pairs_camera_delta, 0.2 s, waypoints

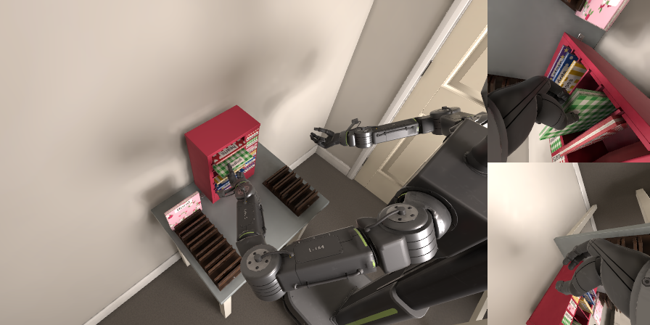R 312 -132 1173, -91 -41 9, -14 50 85, 29, tips 13 18 105, 20 61 106, 5 60 105, -8 33 55, -18 32 50. L -55 20 1023, -34 -82 46, -2 -48 -88, 6, tips 12 -28 104, 20 -45 105, 6 -47 105, -8 -34 50, -17 -32 45. Base. Camera 1076, 4 -60 -80

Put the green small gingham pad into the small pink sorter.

R: position x=+0 y=+0 z=+0 grip=+1 thumb thumb_x=+0 thumb_y=+0 thumb_z=-1 index index_x=+0 index_y=+0 index_z=+0 middle middle_x=+0 middle_y=+1 middle_z=+0 little little_x=+0 little_y=+0 little_z=+0 | L: position x=-8 y=-6 z=+9 rotation rx=+0.1 ry=-0.1 rz=-0.1 grip=-6 thumb thumb_x=+5 thumb_y=-31 thumb_z=-16 index index_x=-4 index_y=+17 index_z=-8 middle middle_x=-1 middle_y=+14 middle_z=-7 ring ring_x=+0 ring_y=+0 ring_z=+0 little little_x=+1 little_y=+0 little_z=+0 | base forward=+0 left=+0 turn_left=+0.0
